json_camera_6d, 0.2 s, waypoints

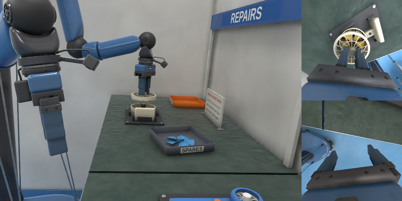R -179 71 455, 10 98 19, 46 12 -88, 94. L -30 -39 1100, -6 97 24, -57 16 -81, 25. Base. Camera 335, 7 -97 -24
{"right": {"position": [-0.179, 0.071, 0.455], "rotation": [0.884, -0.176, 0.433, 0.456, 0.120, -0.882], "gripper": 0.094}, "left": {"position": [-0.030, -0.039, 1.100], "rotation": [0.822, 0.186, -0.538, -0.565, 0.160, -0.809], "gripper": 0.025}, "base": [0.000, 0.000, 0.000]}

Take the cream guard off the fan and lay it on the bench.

{"right": {"position": [-0.179, 0.071, 0.455], "rotation": [0.884, -0.176, 0.433, 0.456, 0.120, -0.882], "gripper": 0.094}, "left": {"position": [-0.039, -0.062, 1.146], "rotation": [0.215, 0.250, -0.944, -0.974, -0.016, -0.226], "gripper": 0.000}, "base": [0.000, 0.000, 0.000]}
